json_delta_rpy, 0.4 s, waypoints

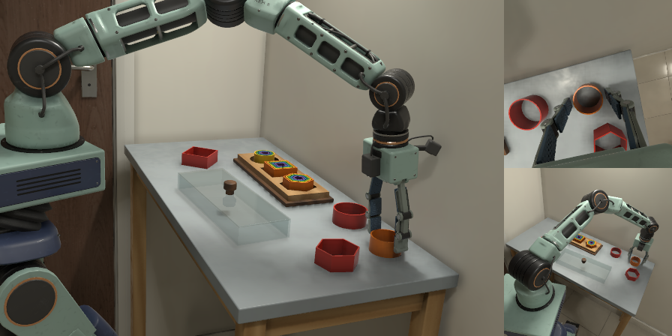R 498 -463 38, 11 -4 -99, -34 -94 0, 77. Base. Camera -462 -1088 522, 65 69 -31, 74 -67 6

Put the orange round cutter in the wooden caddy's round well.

{"arm": {"position": {"x": 0.0, "y": 0.1, "z": -0.4}, "grip": 0.43}, "base": {"forward": -0.2, "left": -0.2, "turn_left": 0.0}}
